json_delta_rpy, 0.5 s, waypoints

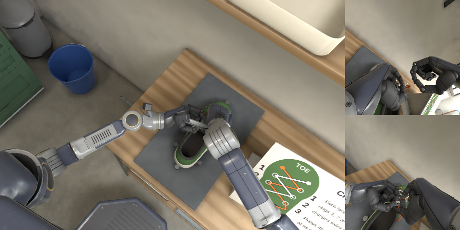R 533 4 182, -4 13 -99, 96 28 0, 0, tips 17 39 106, 20 51 107, 7 45 65, -10 43 57, -21 41 52. L 532 4 152, 10 -99 1, -99 -10 10, 0, tips 17 -38 106, 19 -54 109, 7 -44 68, -10 -41 60, -22 -41 54. Base. Camera 197 -62 1011, 32 18 -93, 62 -78 6

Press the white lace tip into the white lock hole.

{"right": {"position": {"x": -0.1, "y": -0.1, "z": -0.2}, "grip": 0.11, "thumb": {"thumb_x": 0.1, "thumb_y": -10.4, "thumb_z": 1.0}, "index": {"index_x": -2.0, "index_y": 14.7, "index_z": 1.0}, "middle": {"middle_x": -1.0, "middle_y": -1.4, "middle_z": 9.2}, "ring": {"ring_x": 0.0, "ring_y": -2.0, "ring_z": 7.9}, "little": {"little_x": 1.2, "little_y": -2.3, "little_z": 6.5}}, "left": {"position": {"x": 0.0, "y": -0.1, "z": -0.3}, "grip": 0.05, "thumb": {"thumb_x": -0.1, "thumb_y": 6.7, "thumb_z": 0.1}, "index": {"index_x": -1.0, "index_y": -7.8, "index_z": 0.0}, "middle": {"middle_x": 0.0, "middle_y": 0.0, "middle_z": 1.0}, "ring": {"ring_x": -0.1, "ring_y": 0.0, "ring_z": 0.1}, "little": {"little_x": -0.2, "little_y": 0.0, "little_z": 0.6}}, "base": {"forward": 0.0, "left": -0.1, "turn_left": 0.0}}
